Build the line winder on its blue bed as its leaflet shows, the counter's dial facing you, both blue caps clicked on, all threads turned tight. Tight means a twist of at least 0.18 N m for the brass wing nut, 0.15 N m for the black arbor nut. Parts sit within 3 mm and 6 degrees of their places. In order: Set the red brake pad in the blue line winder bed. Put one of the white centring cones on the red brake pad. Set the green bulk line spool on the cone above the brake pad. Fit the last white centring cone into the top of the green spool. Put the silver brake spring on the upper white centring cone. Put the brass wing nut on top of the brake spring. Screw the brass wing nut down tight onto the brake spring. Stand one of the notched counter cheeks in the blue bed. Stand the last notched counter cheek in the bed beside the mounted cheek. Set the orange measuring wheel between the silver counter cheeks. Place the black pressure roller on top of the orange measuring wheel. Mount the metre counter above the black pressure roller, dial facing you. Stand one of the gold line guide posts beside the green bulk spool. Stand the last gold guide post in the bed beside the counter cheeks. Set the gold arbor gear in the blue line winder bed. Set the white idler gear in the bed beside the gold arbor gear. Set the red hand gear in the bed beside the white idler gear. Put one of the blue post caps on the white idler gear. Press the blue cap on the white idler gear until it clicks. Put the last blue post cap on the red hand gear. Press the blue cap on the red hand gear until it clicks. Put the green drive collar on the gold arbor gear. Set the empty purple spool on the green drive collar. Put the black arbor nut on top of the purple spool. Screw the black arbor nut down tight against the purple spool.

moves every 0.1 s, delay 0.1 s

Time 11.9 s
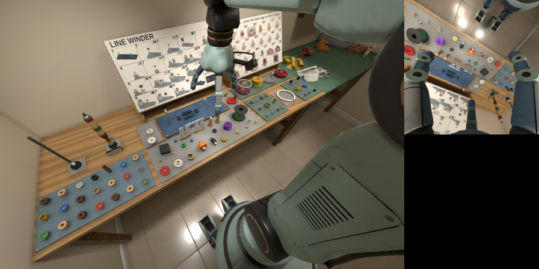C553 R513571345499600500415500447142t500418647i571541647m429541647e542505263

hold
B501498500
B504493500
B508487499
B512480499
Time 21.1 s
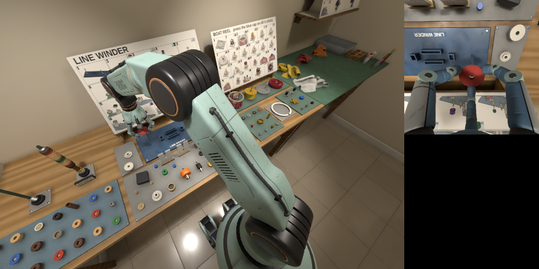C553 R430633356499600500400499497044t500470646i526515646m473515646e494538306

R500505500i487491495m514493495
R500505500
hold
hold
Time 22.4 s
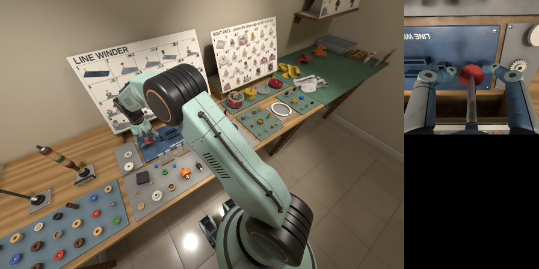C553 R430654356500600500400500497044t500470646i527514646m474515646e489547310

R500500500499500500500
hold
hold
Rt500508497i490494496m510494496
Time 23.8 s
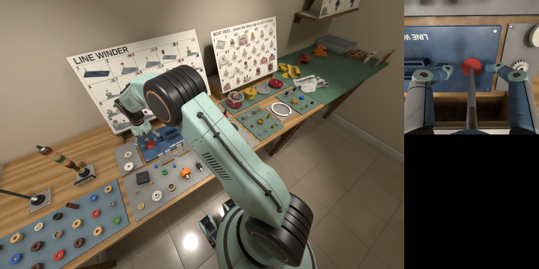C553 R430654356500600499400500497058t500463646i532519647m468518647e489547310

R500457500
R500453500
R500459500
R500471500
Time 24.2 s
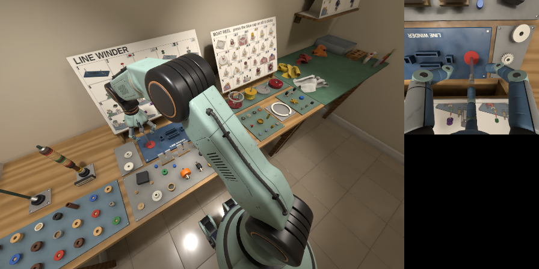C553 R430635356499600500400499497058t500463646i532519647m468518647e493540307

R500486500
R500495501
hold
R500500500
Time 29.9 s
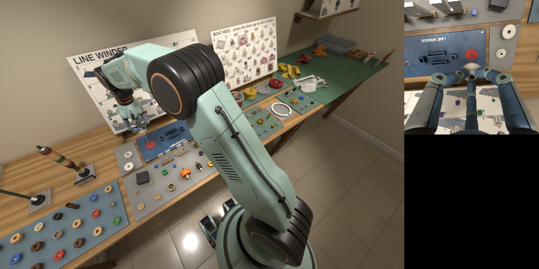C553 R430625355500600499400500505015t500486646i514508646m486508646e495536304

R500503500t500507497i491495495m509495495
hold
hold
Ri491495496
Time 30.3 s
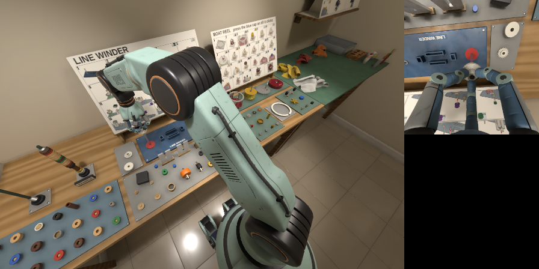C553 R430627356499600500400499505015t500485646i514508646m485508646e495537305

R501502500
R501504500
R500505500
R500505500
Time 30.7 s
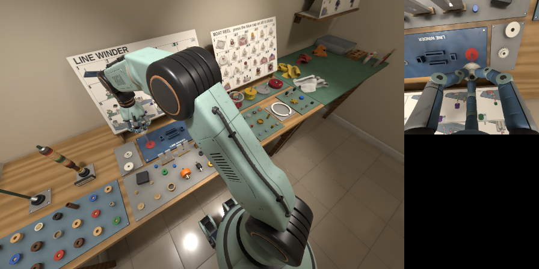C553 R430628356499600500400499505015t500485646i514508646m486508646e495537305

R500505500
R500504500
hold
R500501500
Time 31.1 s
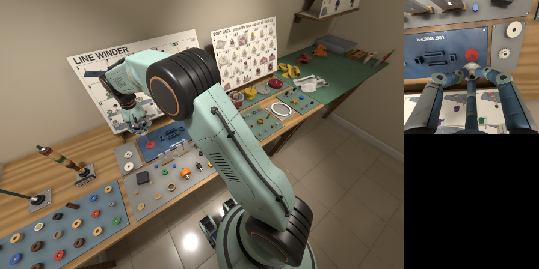C553 R430630356499600500400499505015t500485646i514508646m486508646e494538305

hold
hold
R500510500
R500521500
R500530500
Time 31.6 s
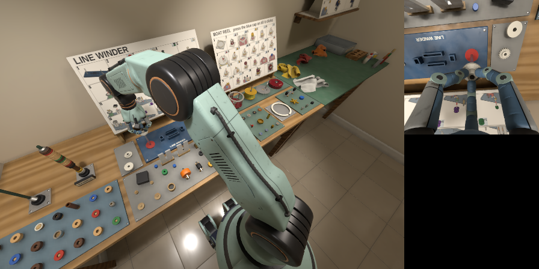C553 R430632356499600500400499505015t500485646i514508646m486508646e494538306

R500534500
R501536500
R501534500
R500528500
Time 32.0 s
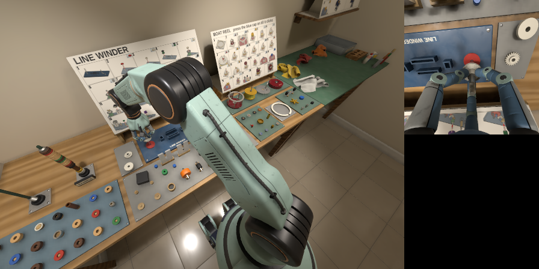C553 R430646356500600500400500505015t500485646i514508646m486508646e491543308

R500519500i490495494m510494495
R500509500i490495495m509494496
hold
R500500499
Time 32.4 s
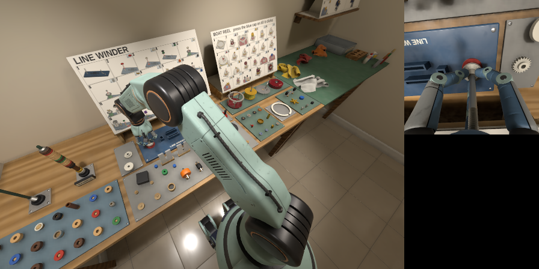C553 R430655356500600500400500505015t500486646i514508646m485509646e489547310

hold
R500500500t500505498i493496497m508496497
Rt500502499i498499499m503499499
Rt500499500i501500500m499501500
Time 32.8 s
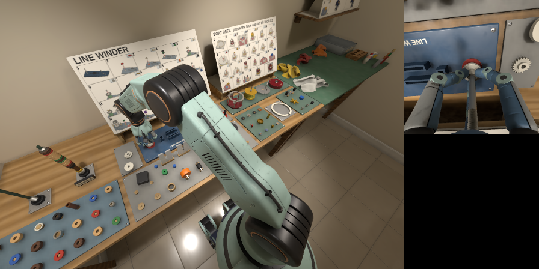C553 R430655356499600500400499505016t500485646i514508646m485508647e489547310

Rt500497500i503501500m497501500
Rt500495500i504502500m496502500
Rt500482500i515509500m486508500
Rt500474500i523514500m477513500
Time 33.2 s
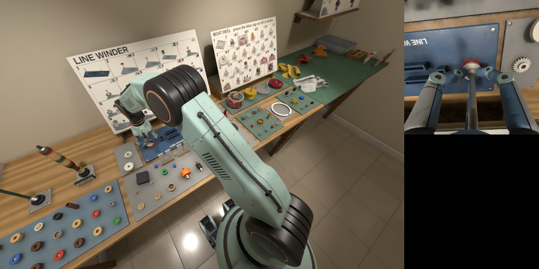C553 R430655356499600500400499505022t500482647i516509646m482510647e489547310

Rt500467500i530518500m470517500
Rt500472500i525514500m476514500
Rm485509499
hold
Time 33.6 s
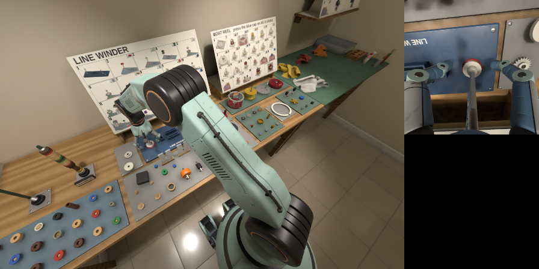C553 R430655356499600500400499505089t500447647i545526647m454526648e489547310

hold
R500498500
R500485500
R500471500
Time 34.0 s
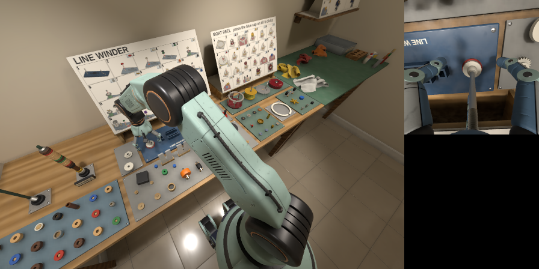C553 R430654356499600500400499505104t500440647i552530647m448530647e489547310

R501463500
R505462501
R520467504
R539474507
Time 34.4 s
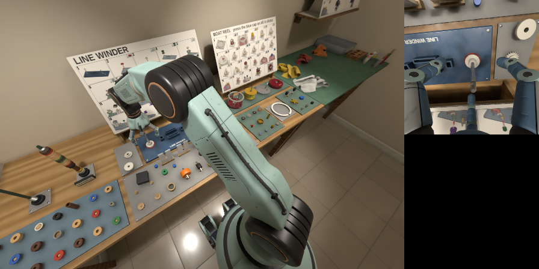C553 R431640356499600500400499505104t500440647i552530647m448530647e493540307

R555482508
R564487509
R566492510
R566495510
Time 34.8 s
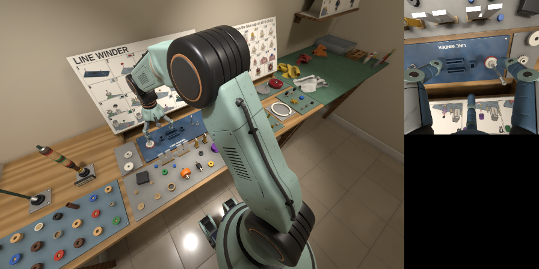C553 R449632359499600500400499505104t500440647i552530647m448530647e507528304

R567498511
R567499511
R568501510
R568503510
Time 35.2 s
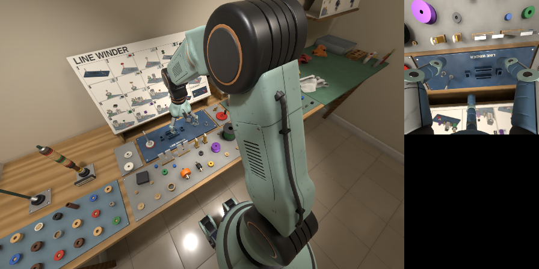C553 R482630364499600500400499505104t500440647i552530647m448530647e520520301

R567505511
R566506511
R565509510
R565512510
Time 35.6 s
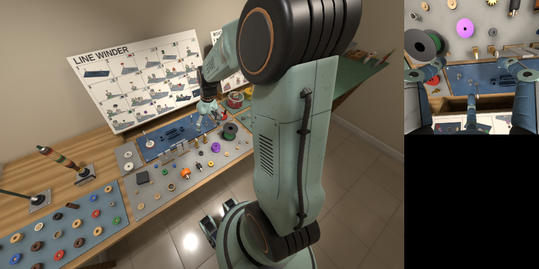C553 R511632368499600500400499505104t500440647i552530647m448530647e530517301

R562516510
R553519509
R535521506
R518520503
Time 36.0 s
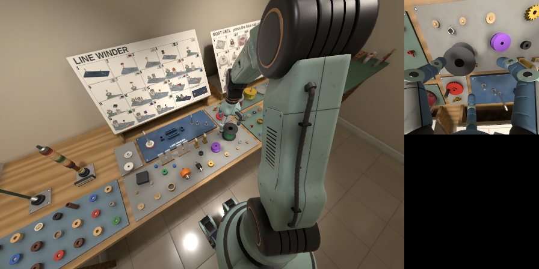C553 R537638372499600500400499505104t500440647i552530647m448530647e538519306

R506512501
R501504500
hold
hold
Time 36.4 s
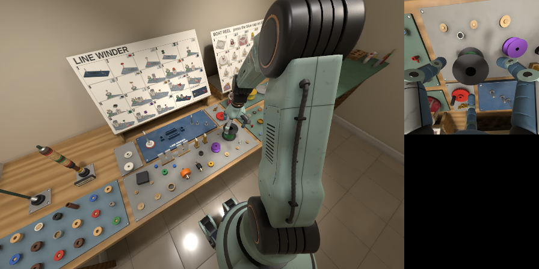C553 R542644373499600500400499505104t500440647i552530647m448530647e540521310

R500502501
R500505502
R500507503
R500509502
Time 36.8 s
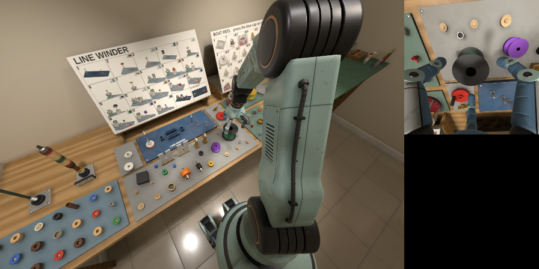C553 R542645373500600500400500505104t500440647i552530647m448530647e539522311

R500511501
R500511501
R500508500
R500504500
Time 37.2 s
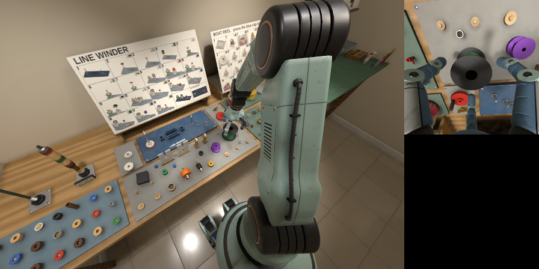C553 R542649374500600500400500505104t500440647i552530647m448530647e539524314

hold
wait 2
Rt500507500i496498500m504498500
hold
Ri496498500m504498500
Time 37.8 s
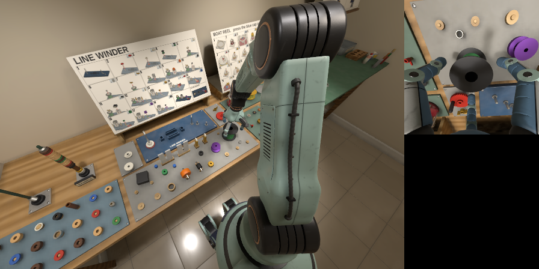C553 R542650374500600500400500505104t500440647i552530647m448530647e539524314

Rt500501500i496498500m504498500
Ri496498500m504497500
Rt500495500i496498500m504497500
Ri496498500m504497500
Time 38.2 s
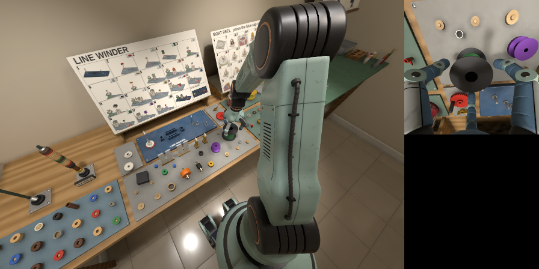C553 R542650374500600500400500505091t500446647i546527647m454526647e539524314

Ri496498500m505498500
Ri496497500m505498500
Ri496497500m505498500
Ri500499500m499500500
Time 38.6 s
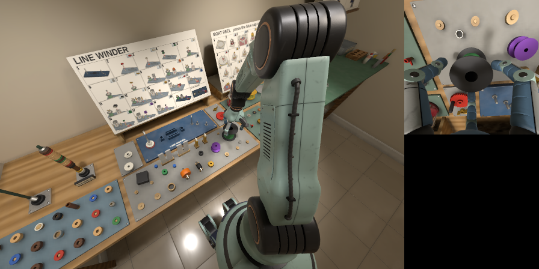C553 R542650374500600500400500505087t500441647i542524647m458524647e539524314

Rt500506499i496498499m504498499
Rt500510500i491496499m509495499
Rt500511499i488494498m512493498
hold
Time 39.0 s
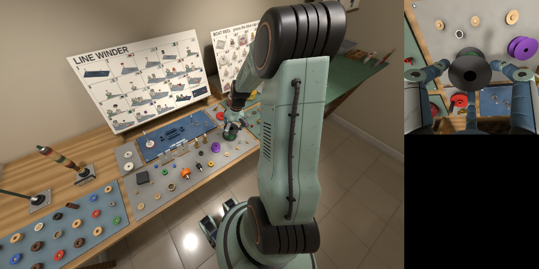C553 R542650374500600500400500505080t500448647i540522646m460522646e539524314

Ri489495498
hold
hold
Rm511496499
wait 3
R497487500
R491473499
R477466496
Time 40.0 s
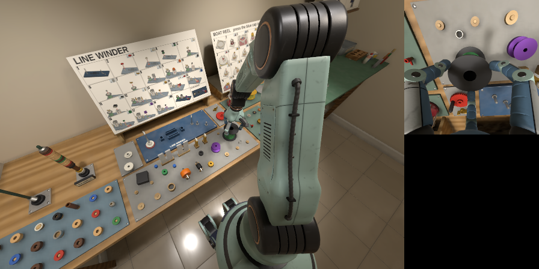C553 R542649374500600500400500505079t500448646i540522646m460522647e539524313

R464466494
R456468494
R453472493499500500500
R451476492
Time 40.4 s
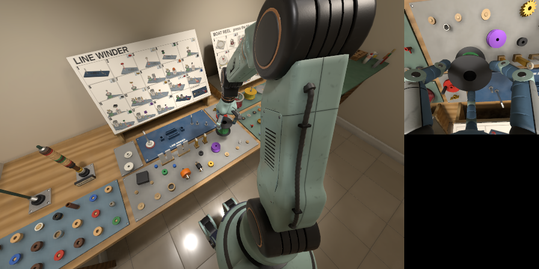C553 R531636372500600501400500505079t500448646i540522646m460522647e535518304

R450479492
R449480492
R448481492
R447482492
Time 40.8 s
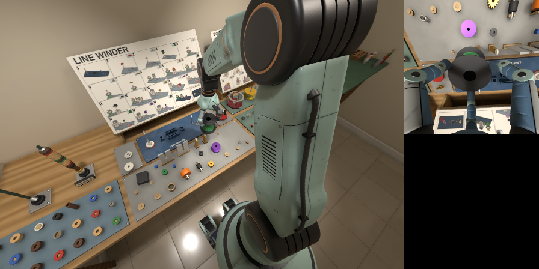C553 R506624369500600500400500505079t500448646i540522646m460522647e530516298

R448484492
R447485492
R447486492
R447487492
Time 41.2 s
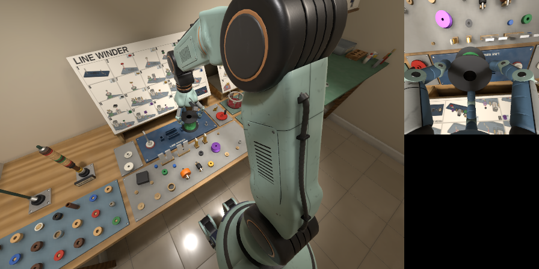C553 R483617365500600500400500505079t500448646i540522646m460522647e523517298

R446488492
R446489492
R446491492
R445493492
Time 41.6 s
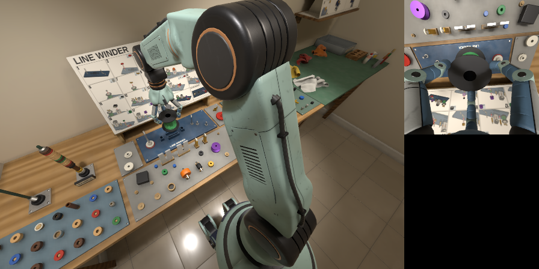C553 R460612361500600500400500505079t500448646i540522646m460522647e514522299

R445496492
R449501492
R456507493
R473513496
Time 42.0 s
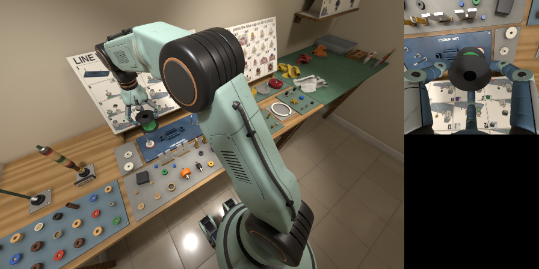C553 R436610358500600499400500505079t500448646i540522646m460522647e501531302

R488515498
R497510500
hold
hold
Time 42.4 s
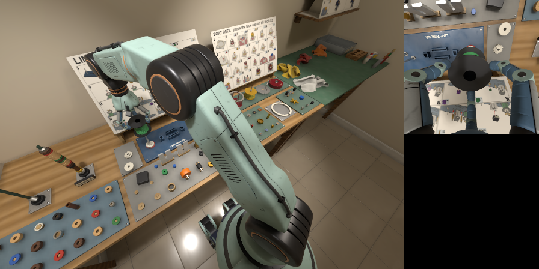C553 R429615357500600499400500505079t500448646i540522646m460522647e495536304

hold
R501512500
R501525500
R500535500
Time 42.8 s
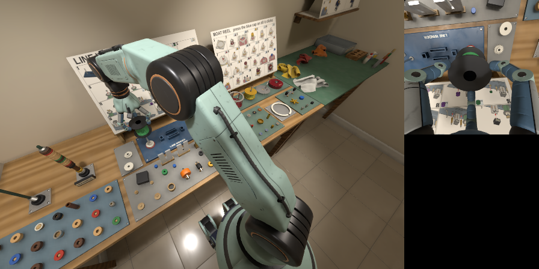C553 R429618357499600499400500505079t500448646i540522646m460522647e495536304

R500539500
R501541499
R501539499
R500532500
